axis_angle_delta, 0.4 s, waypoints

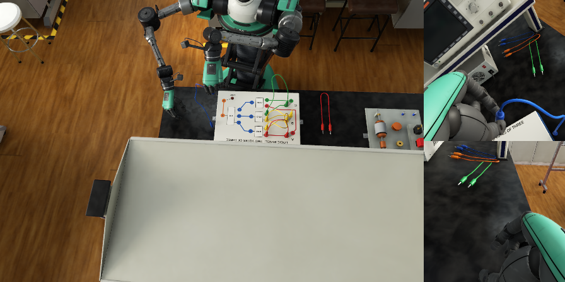R 629 -148 64, 5 53 -85, 100 -8 0, 19, tips 15 23 124, 15 70 125, 6 44 75, -10 40 66, -21 39 60. L 620 27 350, 1 0 -100, -96 -27 -1, 0, tips 15 -36 124, 16 -58 126, 7 -45 63, -10 -43 56, -22 -42 51. Base. Camera 1217 344 1396, -34 -21 -92, -34 94 -8

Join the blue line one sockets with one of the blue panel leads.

right position: -0.1 0.0 0.0; gripper: 1.9; thumb: 0.0 0.0 0.0; index: 0.0 0.0 0.0; middle: 0.0 0.0 -0.1; ring: 0.0 0.0 0.0; little: 0.0 0.0 0.0
left position: -0.1 0.0 -0.2; rotation: -0.99 -0.11 -0.12 0.2; gripper: 0.0; thumb: 0.1 -0.8 -0.2; index: 0.1 0.7 -0.2; middle: 0.0 0.0 0.1; ring: -0.1 0.1 0.0; little: 0.0 0.0 0.0
base: 0.0 0.0 0.0
